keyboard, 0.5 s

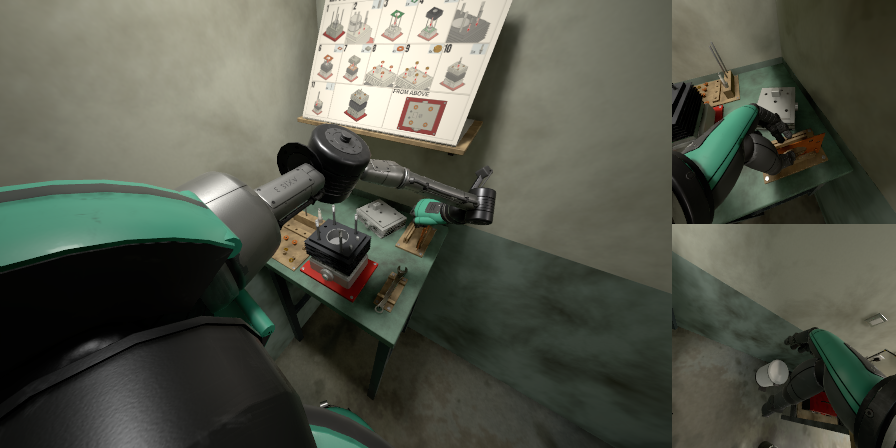R 561 151 -145, 0 100 0, 70 0 71, 96, tips 15 -12 123, 21 106 124, 4 106 125, -13 107 122, -28 104 102. L 265 456 521, 28 87 40, 82 0 -58, 20, tips 15 -29 124, 24 -64 125, 6 -64 125, -10 -40 67, -21 -39 60. Base. Head 45 39. Camera 554, -3 66 75, 100 4 0

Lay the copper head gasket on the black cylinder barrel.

L> f4 x5 thumb 0 -4 0 index 0 3 0 middle 0 3 -1
